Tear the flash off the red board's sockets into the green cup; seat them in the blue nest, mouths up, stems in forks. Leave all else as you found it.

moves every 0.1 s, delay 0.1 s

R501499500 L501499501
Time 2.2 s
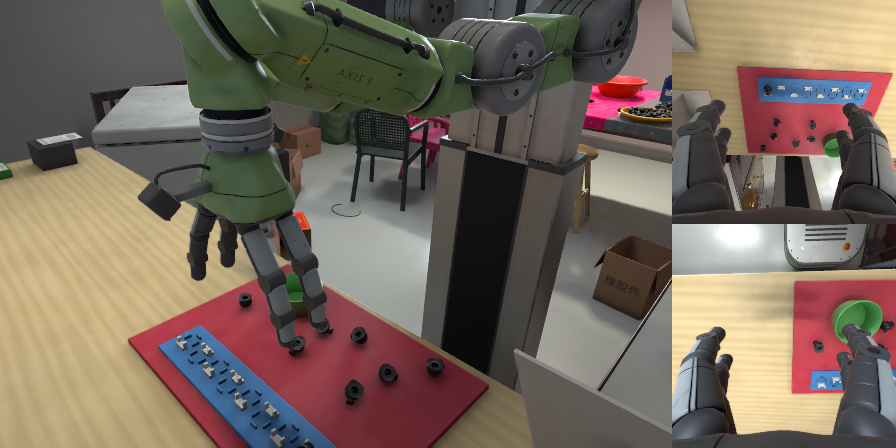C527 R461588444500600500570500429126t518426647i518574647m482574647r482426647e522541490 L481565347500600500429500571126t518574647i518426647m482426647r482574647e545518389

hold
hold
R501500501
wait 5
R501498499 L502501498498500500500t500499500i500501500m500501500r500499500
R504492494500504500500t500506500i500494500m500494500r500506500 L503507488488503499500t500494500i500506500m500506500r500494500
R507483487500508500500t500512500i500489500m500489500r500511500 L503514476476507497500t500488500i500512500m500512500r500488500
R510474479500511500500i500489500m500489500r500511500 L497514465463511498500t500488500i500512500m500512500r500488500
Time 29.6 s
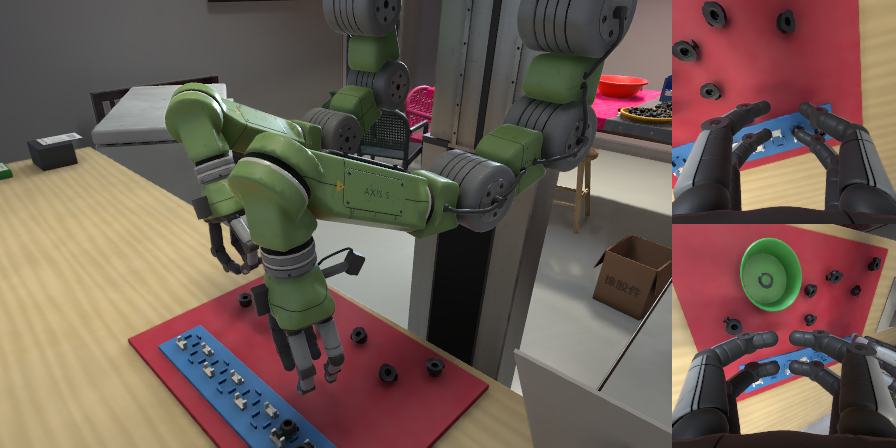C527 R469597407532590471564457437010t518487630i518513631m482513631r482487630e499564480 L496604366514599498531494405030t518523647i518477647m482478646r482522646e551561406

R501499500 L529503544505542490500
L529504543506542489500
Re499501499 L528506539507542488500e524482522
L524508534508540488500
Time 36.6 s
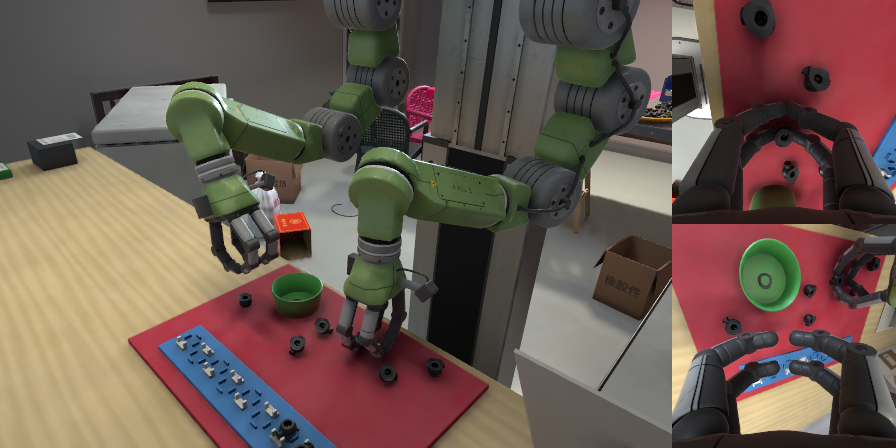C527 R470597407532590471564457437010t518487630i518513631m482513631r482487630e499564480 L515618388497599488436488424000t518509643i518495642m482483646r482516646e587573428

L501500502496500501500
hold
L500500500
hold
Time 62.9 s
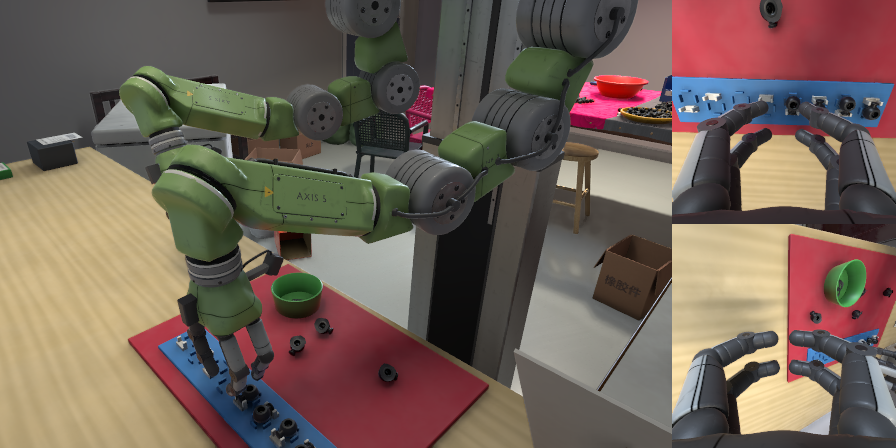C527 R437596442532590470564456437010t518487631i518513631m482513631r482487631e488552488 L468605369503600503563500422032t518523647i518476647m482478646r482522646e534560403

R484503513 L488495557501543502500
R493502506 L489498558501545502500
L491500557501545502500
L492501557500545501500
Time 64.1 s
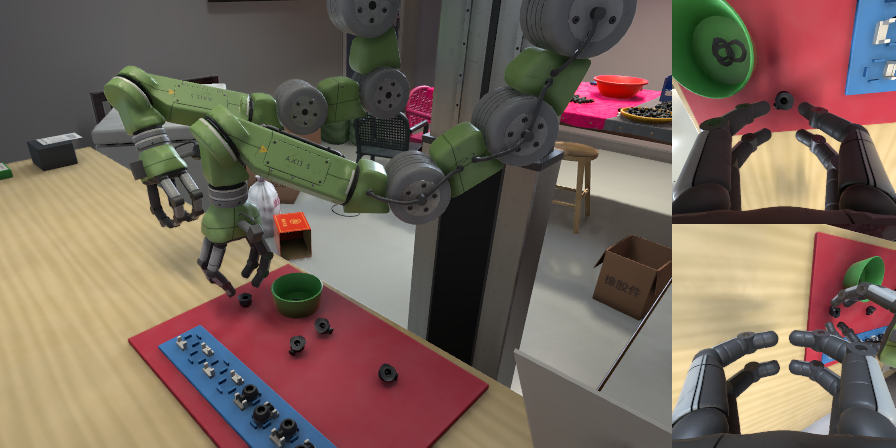C527 R431597447532590470564457437010t518487631i518513631m482513631r482487631e484552488 L460611421500600500420500441030t518523647i518477646m482477646r482523646e534569424

hold
hold
hold
L502499499
hold
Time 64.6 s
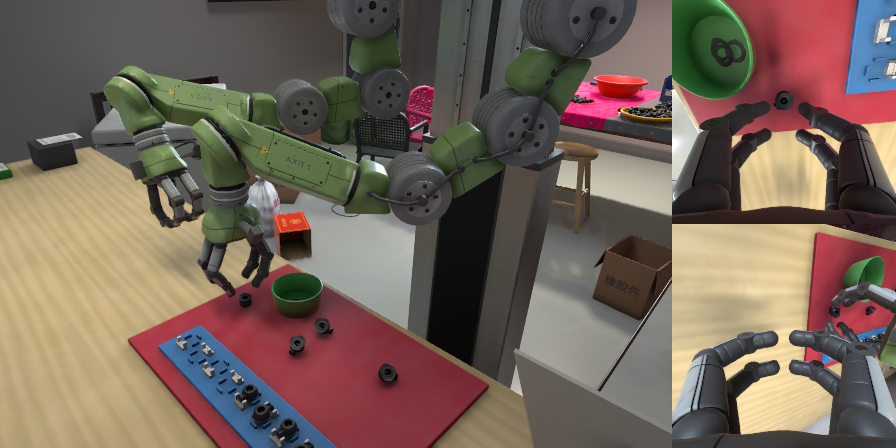C527 R431597447532590470564456437010t518487631i518513631m482513631r482487631e484552488 L460611421500600500420500440030t518523647i518477646m482477646r482523646e534569424

hold
hold
L502506500
L502513500
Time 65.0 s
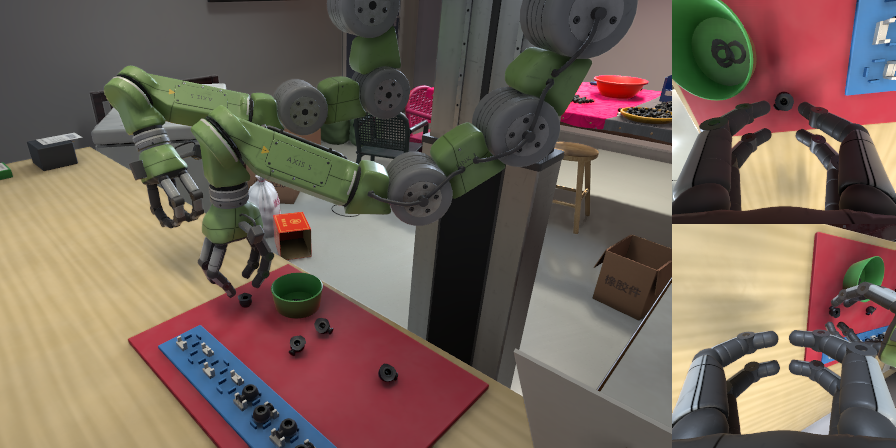C527 R431597447532590470564456437010t518487631i518513631m482513631r482487631e484552488 L460612420500600500420500440030t518523647i518477646m482477646r482523646e535570424

L502515500
L502512500
L501508500
L501504500
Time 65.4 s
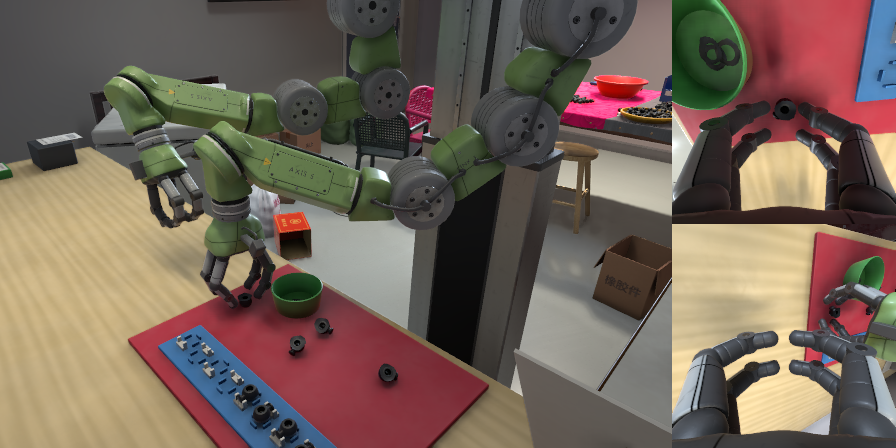C527 R431597447532590470564457437010t518487631i518513631m482513631r482487631e484552488 L460618420500600500420500440030t518523647i518477646m482477646r482523646e536572424

L501501500
hold
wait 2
Lt500495500i500505500m500505500r500496500
L501500500500501500500i500510500
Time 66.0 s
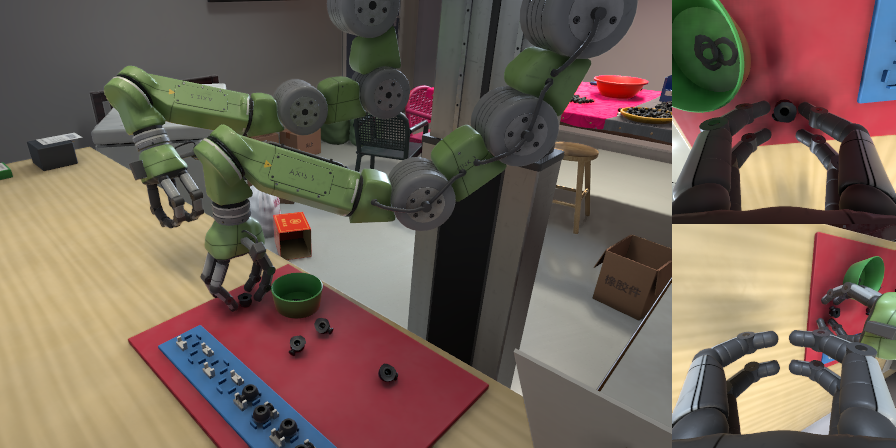C527 R431597447532590470564456437010t518487631i518513631m482513631r482487631e484552488 L460618420500600500420500440030t518523647i518477646m482477646r482523646e536572424

Lt500495500i500505500r500496500
Lt500495500i500505500m500505500r500496500
L502499500t501500500i500501500m500505500r500496500
Lt500501500i500501500r500496500
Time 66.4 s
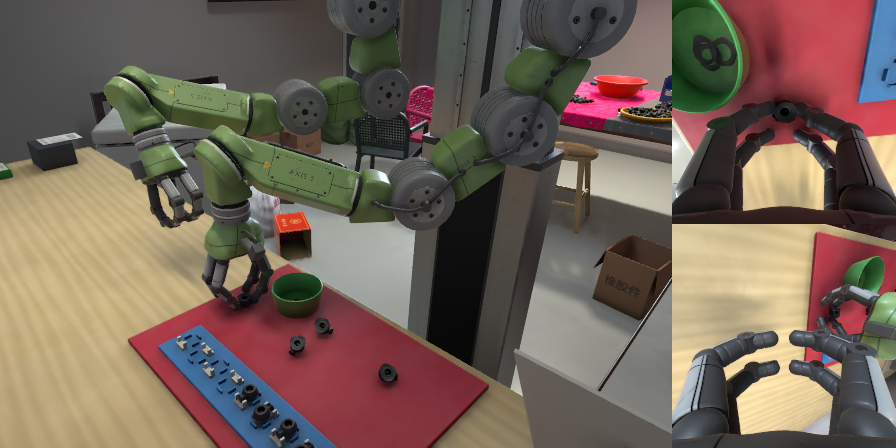C527 R431597447532590470564456437010t518487631i518513631m482513631r482487631e484552488 L460618420500600500419500441019t518517647i518483647m482483646r482518646e536572424

Lt500494498i500508497m500506498r500494498
L501499500t500481493i500524489m500521490r500479490
L501497500t500472486i500537478m500533479r500467480
L501496501500499500500t500473486i500538477m500530481r500470482
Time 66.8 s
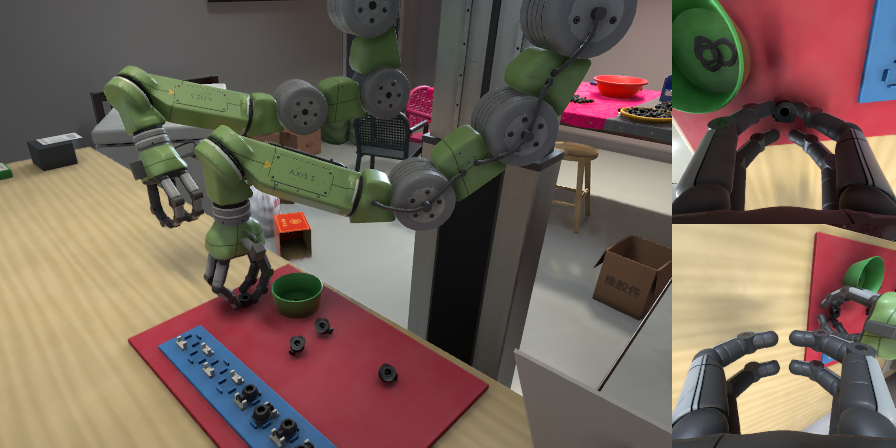C527 R431597447532590470564456437010t518487631i518513631m482513631r482487631e484552488 L460618420500600500419500441015t518515646i518484646m482495642r482507642e536572424

L499497503t500476488i500535481m500522487r500478488
L496499505t500478489i500533483m500519489r500481490
L495501506t500479491i500531485m500518491r500483492
L496502506t500481491i500529486m500516492r500484492
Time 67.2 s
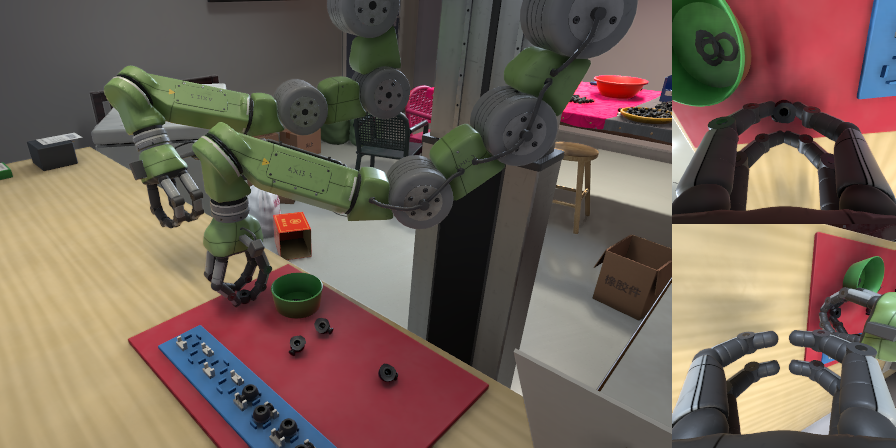C527 R431597447532590470564457437010t518487631i518513631m482513631r482487631e484552488 L459617422500600500420500440014t518515646i518484646m482495642r482506642e534571425

L498501503t500482492i500528487m500515493r500485493
L500500501t500483492i500526488m500513493r500487493
Lt500484493i500524489m500512494r500489494
Lt500485494i500523490m500511495r500490495
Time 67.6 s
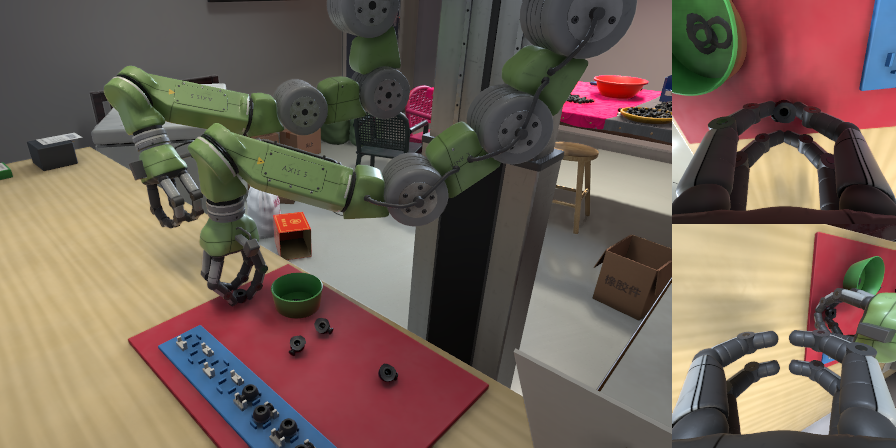C527 R431597447532590470564456437010t518487631i518513631m482513631r482487631e484552488 L458618423500600500420500440015t518515646i518484646m482495643r482506643e534570425

Li500522491m500510495r500491496
Lt500486494i500521491m500509495
Lt500489496i500516494m500507497r500493497
Lt500496499i500506498m500502499r500498499
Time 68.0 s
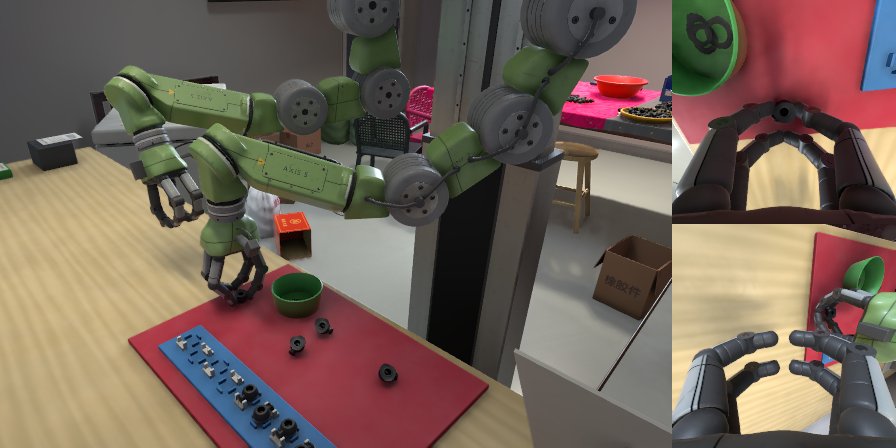C527 R431597447532590470564456437010t518487631i518513631m482513631r482487631e484552488 L458618423500600500420500440015t518515646i518484646m482495643r482506643e534570425

L501500500500501500500t500501500i500499500m500499500r500501500
Lt500501500i500499500m500499500r500501500
Lt500502500i500499500m500498500r500502500
Lt500502500i500498500m500498500r500502500
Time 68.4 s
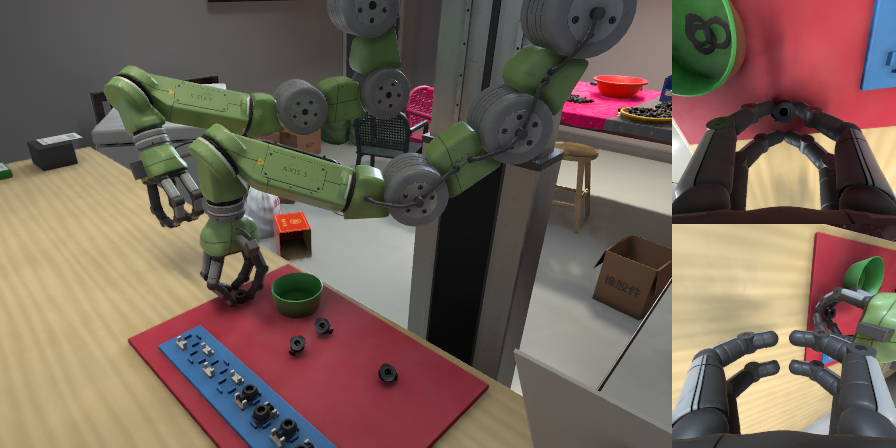C527 R431597447532590470564457437010t518487631i518513631m482513631r482487631e484552488 L458618423500600500419500441020t518518647i518482647m482493643r482508643e533570425

Lt500506500i500495500m500492501r500507501
L501499500t500507499i500493499m500488502r500511502
L502498500500501500500t500507500i500494500m500488503r500511503
L503498501499508501500t500503500i500497500m500491502r500509502
L504499502497517501500t500499500i500501500
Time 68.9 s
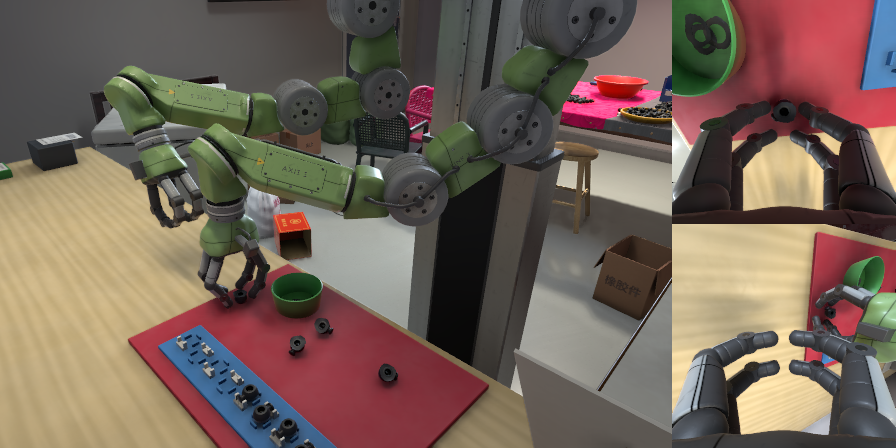C527 R431597447532590470564456437010t518487631i518513631m482513631r482487631e484552488 L458618423500600500418500443033t518525647i518476646m482481646r482519645e534571425

L505500503496526500500m500497501r500503501
L506499502496532500500i500501500
L506498502496535499500
L507498501495535498500
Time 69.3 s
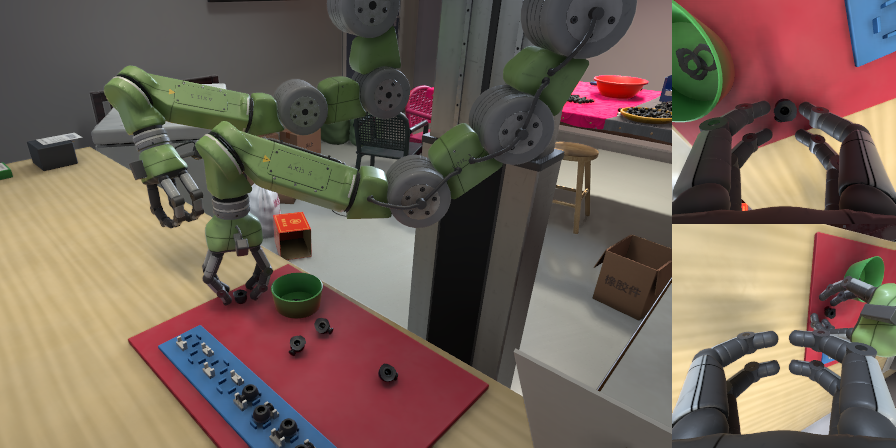C527 R431597447532590470564456437010t518487631i518513631m482513631r482487631e484552488 L459618424499600495402498479031t518523646i518477646m482478646r482523647e536572427

L506499501496530498500m500499500
L505499500497523499500
L503500500498513500500
L502502500
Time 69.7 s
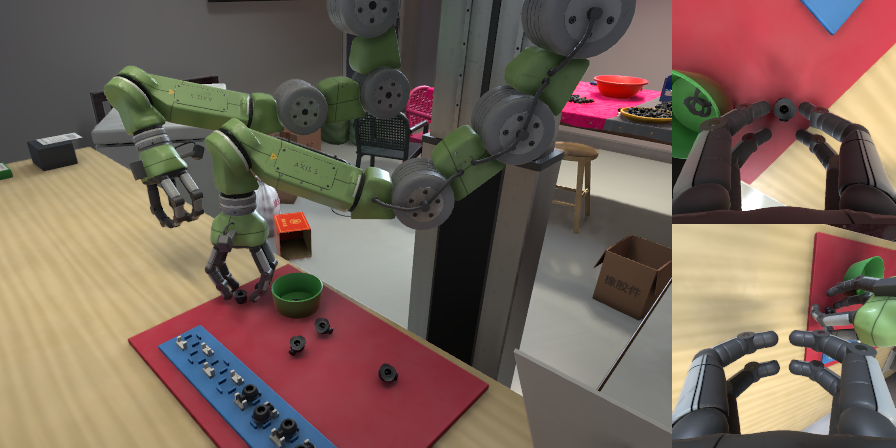C527 R431597447532590470564456437010t518487631i518513631m482513631r482487631e484552488 L461618424498599490402500519031t518523646i518477646m482477647r482523647e538574428

hold
hold
Rt500498500i500502500m500502500r500498500 L502501500t500498500i500502500m500502500r500497500
R501499500500501500500t500496500i500503500m500504500r500496500 L502500500t500492500i500508500m500504500r500495500
Lt500493500i500505500
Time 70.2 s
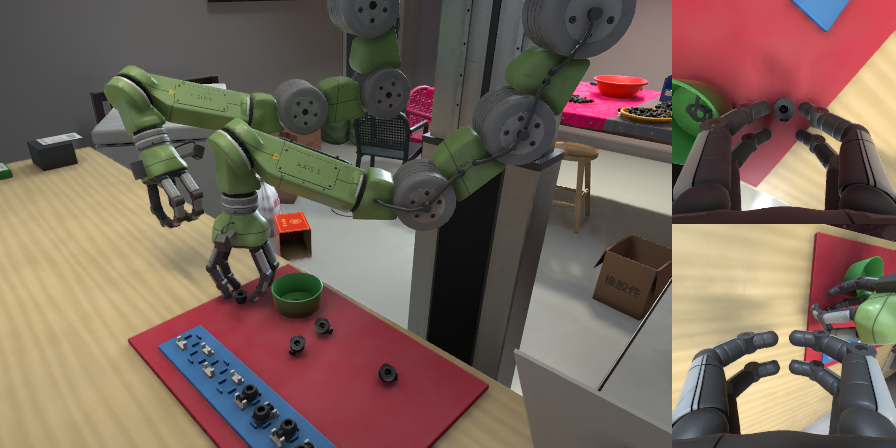C527 R431597447532590470564457437012t518486631i518514631m482514631r482486631e484552488 L461618424497599490402500520029t518522646i518478646m482478646r482523647e538574428

Rr500498500 Li500505500m500505500r500494500
Lt500496500i500505500m500504500r500494500
Lt500501500i500501500m500504500r500494500
Lt500499500i500502500m500501500r500497499
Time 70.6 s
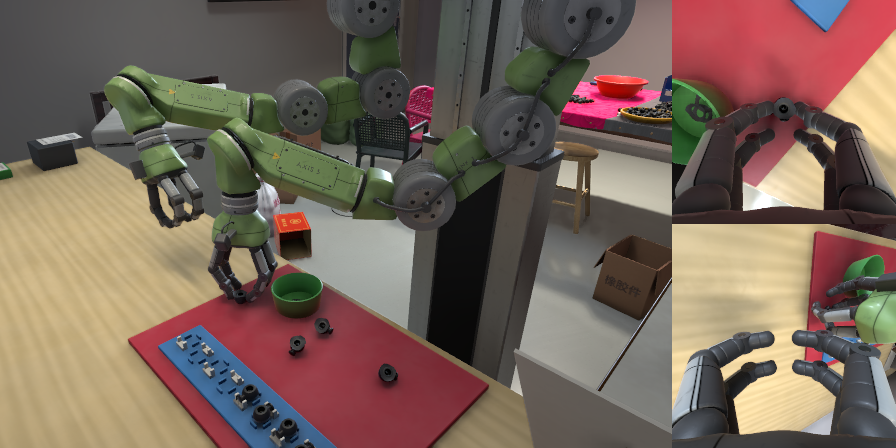C527 R431597447532590470563456436017t518483631i518516631m482517631r482484631e484552488 L461618424497599490402499520018t518516647i518482647m482483646r482519647e538574428

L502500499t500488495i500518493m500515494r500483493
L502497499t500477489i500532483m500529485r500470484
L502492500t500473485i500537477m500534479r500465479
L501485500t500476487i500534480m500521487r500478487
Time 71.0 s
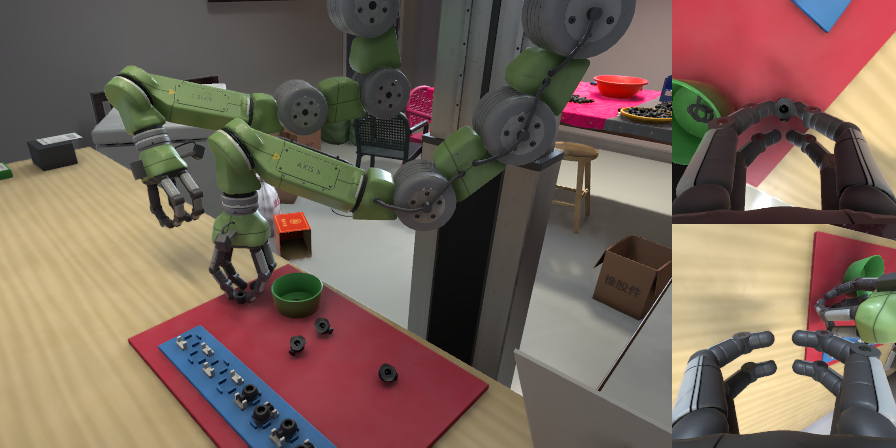C527 R431597447532590470563456436017t518483631i518516631m482517631r482484631e484552488 L461617424498599489402500520015t518515646i518484646m482495642r482506642e538574428

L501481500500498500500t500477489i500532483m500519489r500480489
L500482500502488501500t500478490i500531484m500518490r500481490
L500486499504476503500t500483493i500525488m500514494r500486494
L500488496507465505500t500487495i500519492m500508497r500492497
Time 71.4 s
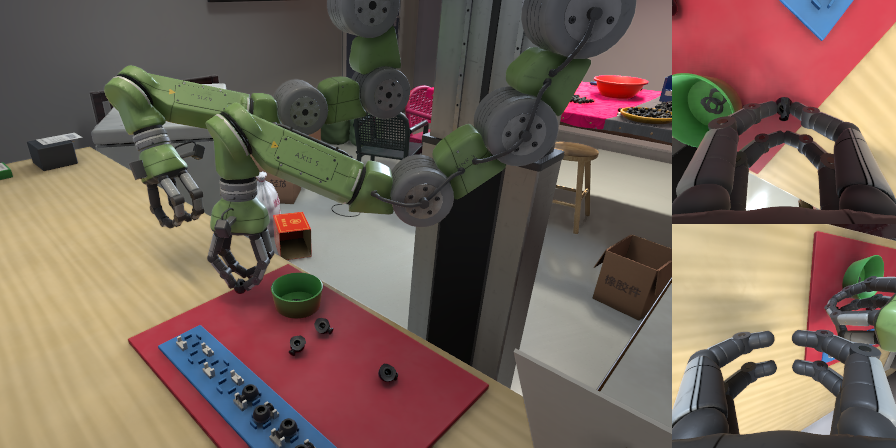C527 R431597447532590470563456436017t518483631i518516631m482517631r482484631e484552488 L461610424497600491400498508012t518513645i518485646m482495642r482505642e536571428

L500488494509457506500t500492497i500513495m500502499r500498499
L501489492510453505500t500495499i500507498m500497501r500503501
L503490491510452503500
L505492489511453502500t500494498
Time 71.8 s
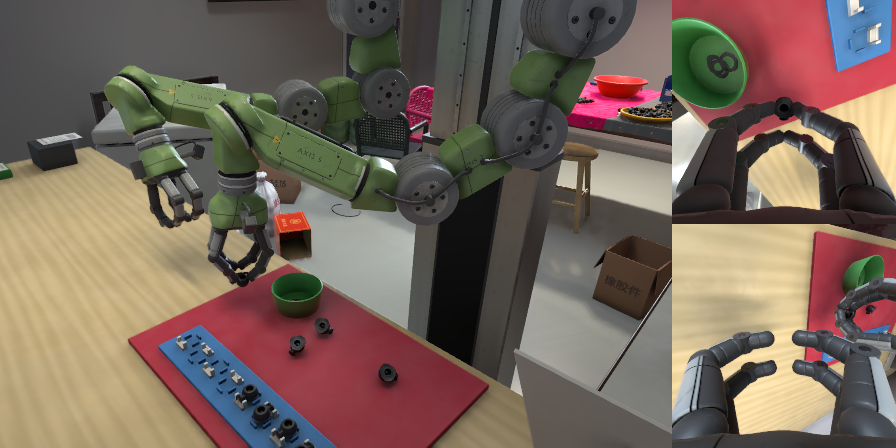C527 R431597447532590470563456436017t518483631i518516631m482517631r482484631e484552488 L461606421492600501415494448014t518515647i518485646m482493643r482507643e538569424

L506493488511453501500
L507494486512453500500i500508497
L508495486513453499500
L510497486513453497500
